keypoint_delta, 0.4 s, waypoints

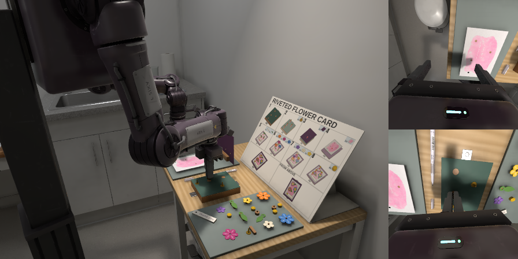R 25 514 839, 0 100 -1, 49 -1 -87, 3. L -90 496 1070, 0 100 0, 33 0 -94, 110. Base. Camera 567, -2 37 93, 100 6 0

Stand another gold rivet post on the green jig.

R499503500499499506503499498 L500499499
